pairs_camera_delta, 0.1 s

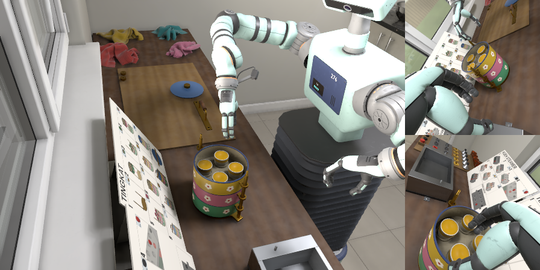R 87 -19 927, 16 81 56, -25 59 -77, 54, tips 13 6 105, 18 72 106, 4 72 106. L 318 116 720, -13 75 65, 86 41 -31, 38, tips 13 -14 104, 18 -65 105, 4 -65 105. Base. Camera 796, 5 -78 -62

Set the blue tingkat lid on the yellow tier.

R: position x=-15 y=-30 z=+44 rotation rx=+0.3 ry=+4.6 rz=+4.7 grip=-1 thumb thumb_x=+0 thumb_y=+1 thumb_z=+0 index index_x=+0 index_y=+0 index_z=+0 middle middle_x=+0 middle_y=-1 middle_z=+0 | L: position x=+0 y=+0 z=+0 rotation rx=-0.1 ry=+0.0 rz=+0.0 grip=+1 thumb thumb_x=+0 thumb_y=+0 thumb_z=+0 index index_x=+0 index_y=+0 index_z=+0 middle middle_x=+0 middle_y=+0 middle_z=+0
